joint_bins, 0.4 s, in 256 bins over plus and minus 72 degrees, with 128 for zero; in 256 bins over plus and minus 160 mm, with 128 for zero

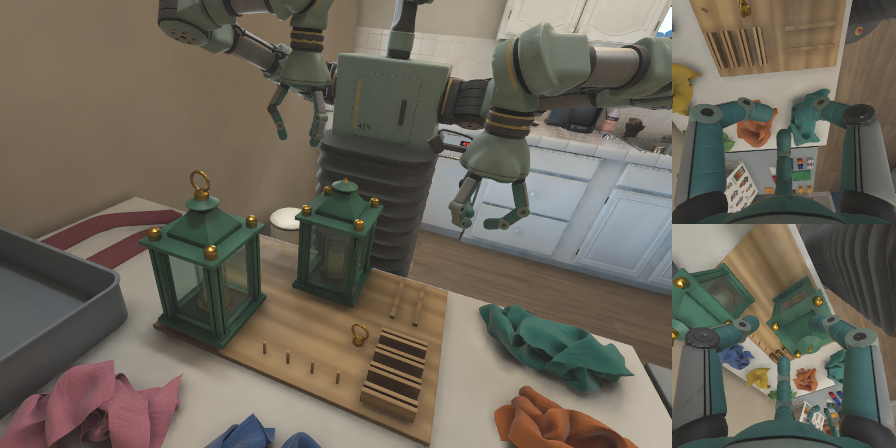R joints 112 30 -81 120 -105 119 117, 366 -96 354, 2 2 -100, -44 90 1, 63, tips 0 -40 147, 34 20 147, -34 19 147. L joints 118 50 -108 113 -105 106 -129, 440 253 285, -1 1 -100, -91 -42 0, 28, tips 0 22 133, 19 -11 133, -19 -11 133. Torso joints 392. Base. Camera 963 185 530, -83 -27 -50, -36 93 9

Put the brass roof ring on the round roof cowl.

135 153 121 132 127 135 103 114 128 128 128 128 128 128 128 128 128 114 108 128 115 126 115 109 50 128 128 128 128 128 128 128 128 128 128 128 128 128
